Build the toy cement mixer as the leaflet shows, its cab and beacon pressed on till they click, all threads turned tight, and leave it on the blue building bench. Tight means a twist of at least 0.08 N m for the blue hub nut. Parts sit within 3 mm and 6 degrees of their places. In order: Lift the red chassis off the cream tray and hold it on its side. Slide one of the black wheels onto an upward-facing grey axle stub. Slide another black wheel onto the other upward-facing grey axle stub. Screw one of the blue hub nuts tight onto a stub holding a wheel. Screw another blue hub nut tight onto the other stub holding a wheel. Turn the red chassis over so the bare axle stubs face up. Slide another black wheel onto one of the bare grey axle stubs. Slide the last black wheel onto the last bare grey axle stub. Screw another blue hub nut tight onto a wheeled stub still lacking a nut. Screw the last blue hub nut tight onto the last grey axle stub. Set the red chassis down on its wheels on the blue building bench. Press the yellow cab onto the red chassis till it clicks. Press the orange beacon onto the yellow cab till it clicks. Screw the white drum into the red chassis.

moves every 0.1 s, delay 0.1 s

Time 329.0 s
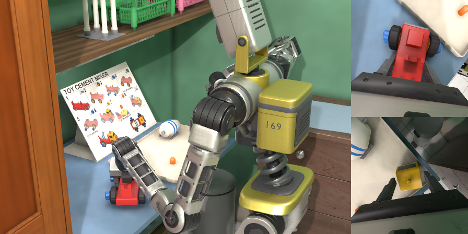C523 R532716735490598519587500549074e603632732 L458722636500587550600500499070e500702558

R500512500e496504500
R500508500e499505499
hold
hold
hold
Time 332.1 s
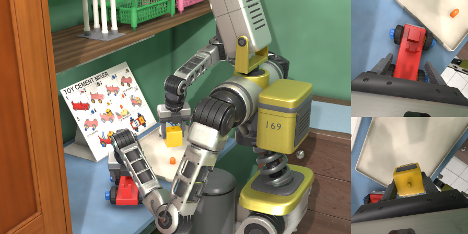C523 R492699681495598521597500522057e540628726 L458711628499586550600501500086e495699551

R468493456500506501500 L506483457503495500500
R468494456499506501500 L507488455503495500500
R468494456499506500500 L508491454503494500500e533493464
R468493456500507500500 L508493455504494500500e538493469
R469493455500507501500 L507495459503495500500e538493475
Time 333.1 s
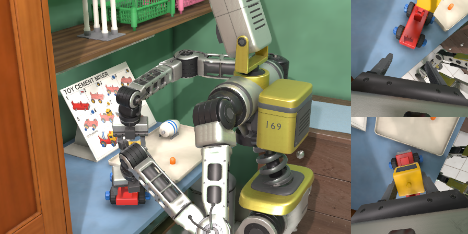C523 R460693637500598522600500500057e506630682 L464700590490581558599500516086e520691522

R493499493 L500501500
hold
hold
hold
R500501506
R500502513
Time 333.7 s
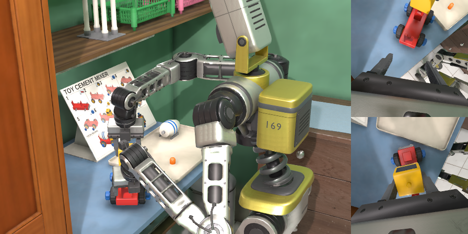C523 R458692634500598522600500499057e505630676 L464701590490581558599500516086e521691522

R500503519499500500500
R500504523498500499500
R500507524
R500512523499500500500
R500518516
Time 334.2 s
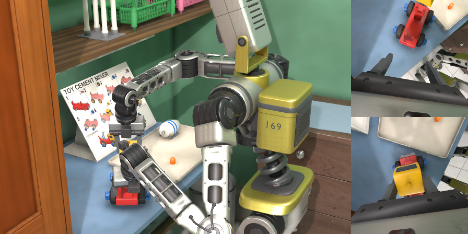C523 R458694644500598520600500499057e507631684 L464701590490581558599500516086e521691522

R500523509
R500523504
R500519501
R500514500
R500509499
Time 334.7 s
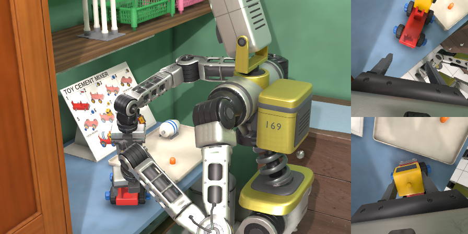C523 R458705649500598520600500499057e508636687 L464701590490581558599500516086e521691522

R500507500
R500506500
R500506500
R500506500
R500507500
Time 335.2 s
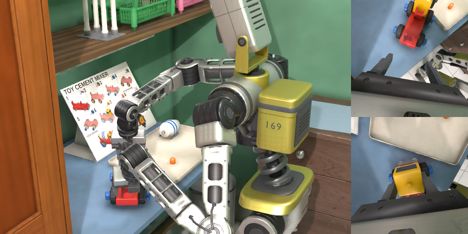C523 R458709649500598520600500499057e508639686 L464701590490581558599500516086e521691522

R500507500
R500506500
R500507500
hold
L499500500
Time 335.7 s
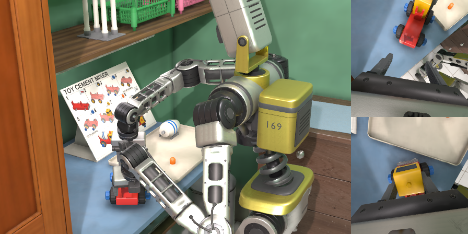C523 R458711649500598521600500499057e508640686 L464701590490581558599500516086e521691522

R500503500
R500500500
R500499500
R500499500499500500500
hold
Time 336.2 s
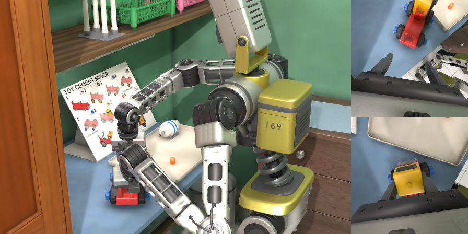C523 R458711649500598521600500499057e508640686 L464701590490581558599500516086e521691522

hold
hold
R500499500499500500514
hold
R500499500
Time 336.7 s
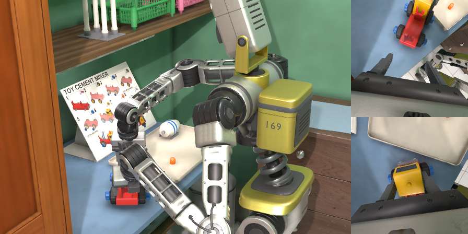C523 R458711649500598520600500499071e508640686 L464701590490581558599500516086e520691522

R500491500
R501481500500499500500
R504473504501495500500
R507471508501489500500
R510476512502484500500
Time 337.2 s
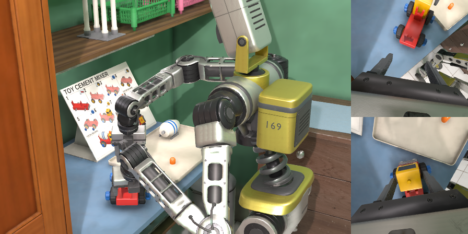C523 R458704649499598520600500502071e508636688 L464701590490581558599500516086e521691522

R512484514502482500467
R512489514502481500500
R512491514502481501500
R512493514503481501500
R512495515503481501500
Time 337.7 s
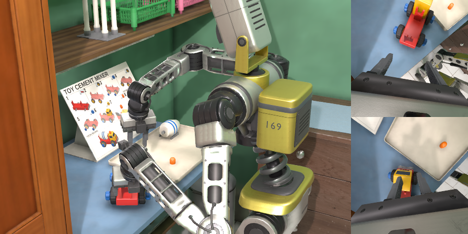C523 R464695656491597522594501534038e514628699 L464701590490581558599500516086e521691522

R513498514502481501500
R513500514502481501500
R512502514502481501500
R512504514502481501500
R513506513501481502500
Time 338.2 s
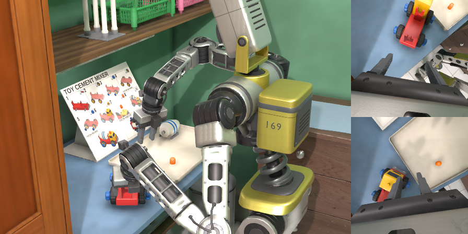C523 R471694663481596521576501565038e521626710 L464701590490581558599500516086e521691522

R513507513501481502500
R513507514502481502500e519498517
R513507514502481501500
R513507513501481502500
R512508512501481502500
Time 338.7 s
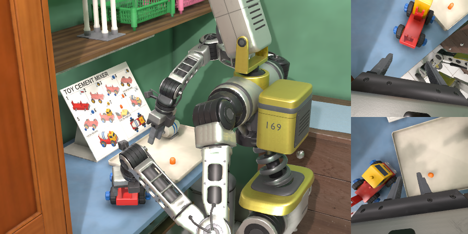C523 R478697671470594515545500589038e534626722 L464701590490581558599500516086e520692522

R512510512501481502500
R511510511501481502500
R512512511500481502500
R511513510500481502500e525504513
R511514510500481502500e524503511
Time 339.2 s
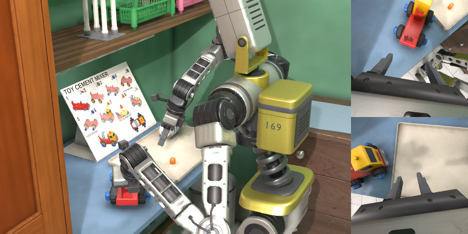C523 R484702677464593505514500599038e545628729 L464701590490581558599500516086e520692522

R511513510500481503500e525503510
R511513510500481503500e524501509
R511514509499481502500e522503507
R510514508499481502500e519503505
R509515508500481502500
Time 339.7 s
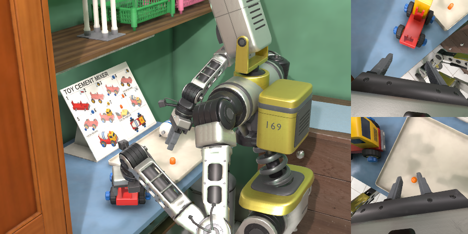C523 R490709682460591491479500598038e558629734 L464700590490581558599500516086e520691522

R506514506500483502500e512506503
R504514502499485502500e510510502
R502512500499488502500e504507501
R501508500500492501500e500503500
Re500502500
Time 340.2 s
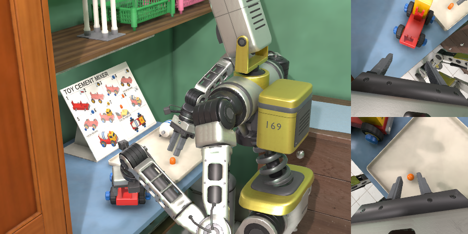C523 R493717684461590478452500587038e564632735 L464701590490581558599500516086e520691522

R500501499500499500500
hold
hold
R500506500
R500511500
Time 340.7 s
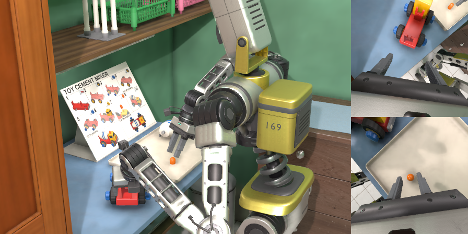C523 R493718684461589477449500586038e564633735 L464701590490581558599500516086e520692522

R500515500
R500515500
R500512499
R499507500
R499503500
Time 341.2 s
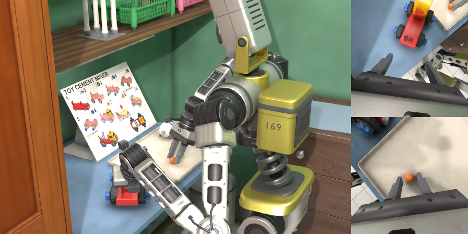C523 R493725684462589477449500586038e562637735 L464701590490581558599500516086e520692522

R500501500
hold
R501500500500500500462
hold
R500500500
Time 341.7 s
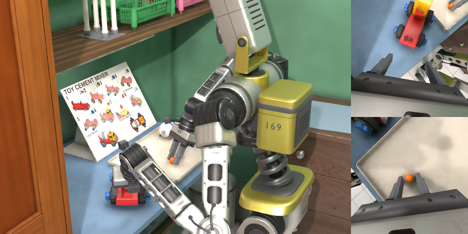C523 R493725684461589477449500586020e562638735 L464701590490581558599500516086e520692522

hold
R500499500
R500493500
R499485499
R494476494e495486499
R487470487e487482498
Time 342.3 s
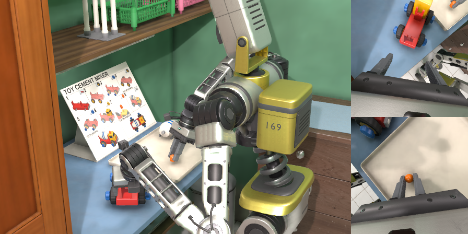C523 R493721683461589477449500586021e562636735 L464701590490581558599500516086e520692522

R479466477500499499500
R472466471
R468470467500499500500
R467474465e460487481
R466478463500499501500e458488476
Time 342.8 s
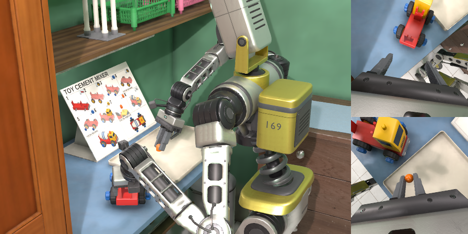C523 R478703668463590477447500585021e545626729 L464701590490581558599500516086e521691522

R464481462
R467485465500499500500
R472488470
R480492479
R486494486
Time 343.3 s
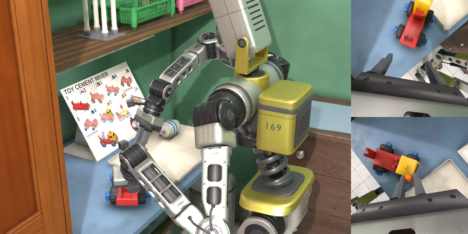C523 R463696652463590477446500584021e529624718 L464701590490581558599500516086e520692522

R493497493
hold
hold
hold
R498502498
R495504496
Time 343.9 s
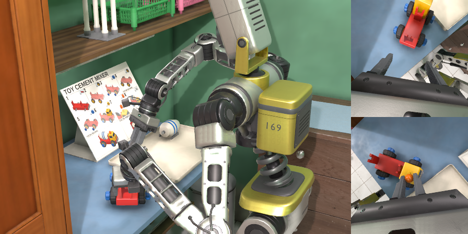C523 R460695649462590476446500584021e526624714 L464701590490581558599500516086e520692522

R494507495
R494508495
R496507497
R498505499
R500505501
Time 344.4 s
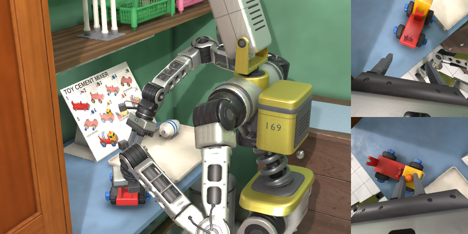C523 R457698647463590476446500584021e523626712 L464701590490581558599500516086e520692522

R500506500
R500507500
R500507500e498501498
R500505500
R501505501
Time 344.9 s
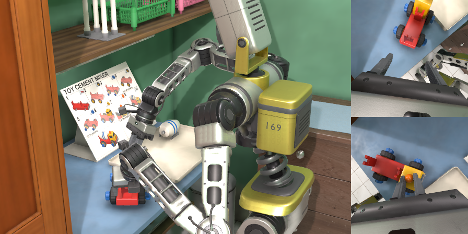C523 R457701647462589476446500584021e522628712 L464701590490581558599500516086e520692522

R501506500
R501504500
R501502500
R501500500
hold
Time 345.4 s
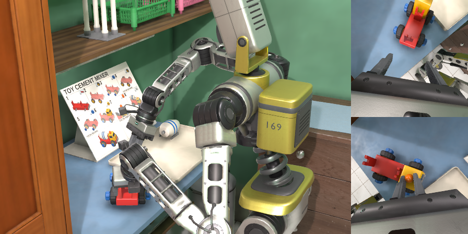C523 R457701647462589476446500584021e522627712 L464701590490581558599500516086e520691522

hold
R500500500500499500500
R500500500500499500514
hold
hold
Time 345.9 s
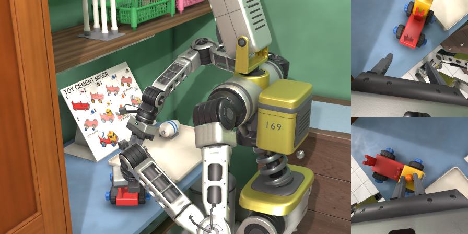C523 R457701647462589476446500584026e523627712 L464701590490581558599500516086e520692522

hold
R500494500
R500484501500501500500
R501481507500505500500
R504486516500511500500
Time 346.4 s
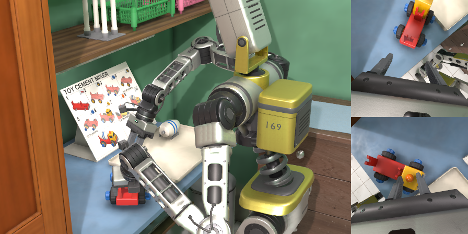C523 R457698647462589476446500584035e523626712 L464701590490581558599500516086e520691522

R505493523500516499500
R506499526500518499500
R506501527500519499540
R507502527500519499540e511494509
R507503527500519500529
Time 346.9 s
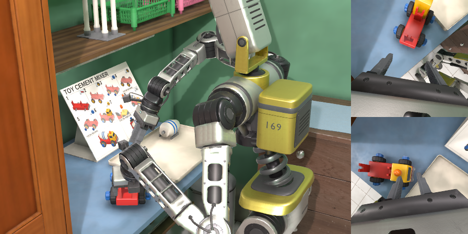C523 R460694659458590487471500596053e529622717 L464701590490581558599500516086e520691522

R507503527500519500500
R507503528500519499500
R508503527500519499500
R508503527501519499500
R508503527501519499500
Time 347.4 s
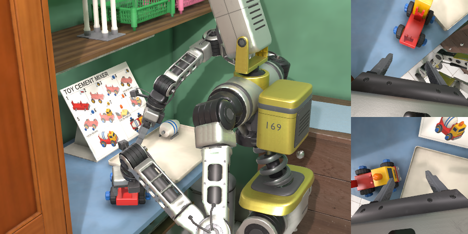C523 R464696673457590502506501600082e534622722 L464701590490581558599500516086e520692522

R507503527500518499500
R508503527500518499500e508498505
R508502527500519499500
R508502526500519500500
R508503527500519500500
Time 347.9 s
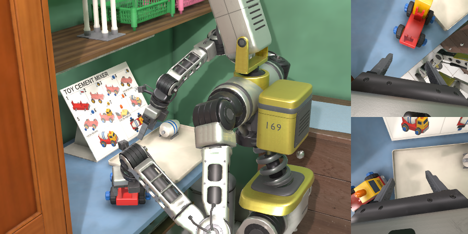C523 R469697688462591517540500592082e539622725 L464701590490581558599500516086e520692522

R508503527500519499500
R508502526500519499500
R509502526500519500500
R509502527500519500500
R509503526500519499500e505500503
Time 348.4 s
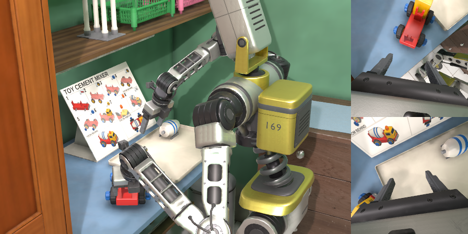C523 R473699702470591528569500572082e543624727 L464701590490581558599500516086e520692522

R508503526499518499500e504499502
R509503526499518500500
R509503526500519500500
R509502525500519499500
R509502525500519499500
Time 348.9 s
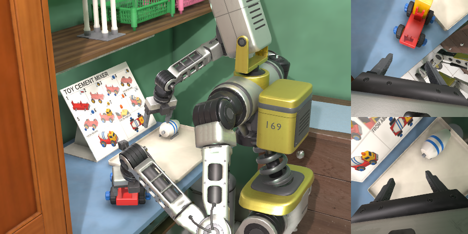C523 R478700716482592536590501544082e547624729 L464701590490581558599500516086e521691522

R509503525500519500500
R509503526500519500500
R509504525499519500500
R509505524499519500500
R509507524500518500500
